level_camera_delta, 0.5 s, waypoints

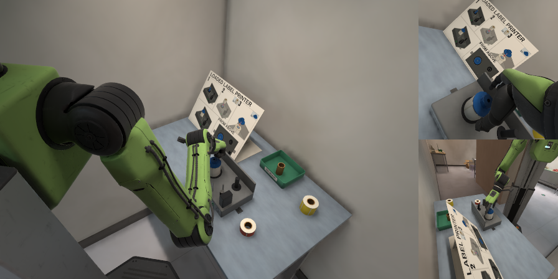R 27 732 659, 6 100 -4, 55 0 84, 55, tips 15 -1 124, 15 95 125, 6 44 73, -10 40 64. Base. Camera 859, 1 68 73, 100 -1 0

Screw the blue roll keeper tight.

R520430466504542505502t500498500i500502500m500500502r500500502 B500500500
